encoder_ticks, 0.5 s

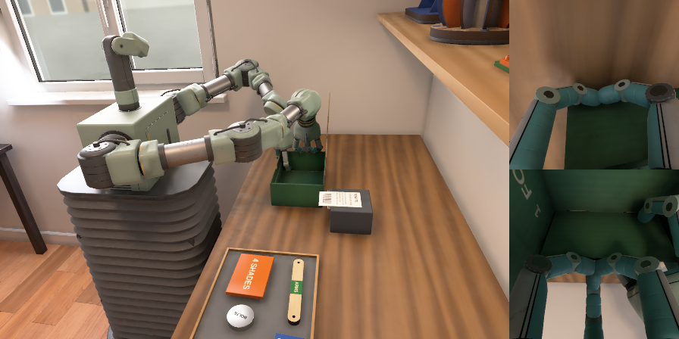R joints 91 -16 -80 48 -109 87 66, 534 257 83, 0 46 -89, -87 44 22, 0, tips 0 -6 131, 4 4 132, -6 3 132. L joints 110 51 -118 119 -118 82 74, 467 258 9, 17 0 -99, 85 51 15, 7, tips 0 14 130, 1 2 132, -17 -10 131. Torso joints 243. Base. Camera 596 -934 622, -19 87 -46, 98 18 -7
3083,1864,1139,2591,803,3042,2803,0,0,-6,131,4,4,132,-6,3,132,3297,2626,707,3397,707,2984,2892,7,0,14,130,1,2,132,-17,-10,131,243,0,0,2048

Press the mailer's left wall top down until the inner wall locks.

3096,1871,1143,2602,804,3049,2825,17,0,9,119,-18,-11,109,18,-11,109,3300,2627,707,3403,704,2985,2896,6,0,15,131,-3,0,130,-15,-8,131,243,0,0,2048
